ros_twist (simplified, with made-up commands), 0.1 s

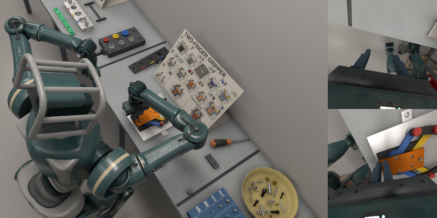R 353 -30 849, -1 0 -100, 94 -35 -1, 8. L 325 225 906, 0 0 -100, -26 -97 0, 65. Base. Camera -166 -463 1995, 47 27 -84, 65 -75 13

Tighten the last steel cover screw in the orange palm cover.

right_twist: {linear: {x: 0.000, y: 0.000, z: 0.000}, angular: {x: 0.00, y: 0.00, z: -2.18}}
right_gripper: {position: 0.005}
left_twist: {linear: {x: 0.000, y: 0.000, z: 0.000}, angular: {x: 0.00, y: 0.00, z: 0.00}}
left_gripper: {position: 0.065}
cmd_vel: {linear: {x: 0.000, y: 0.000}, angular: {z: 0.00}}
